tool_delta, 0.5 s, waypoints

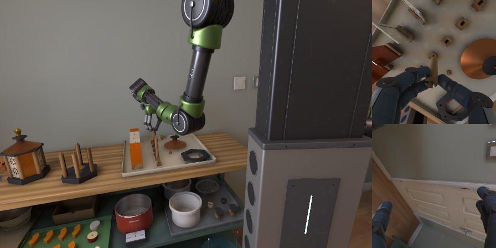R 551 240 1068, 9 54 84, 6 -84 53, 126, tips 0 -75 146, 12 74 147, -12 74 147. L -181 331 1037, 0 100 0, 65 0 76, 9, tips 0 13 145, 12 -14 146, -12 -13 146. Base. Camera 487, -1 29 96, 100 3 0

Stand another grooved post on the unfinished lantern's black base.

R500500500i500500500m500500500 L509491446499502497491t500493497i500505498m500506498 B500500500
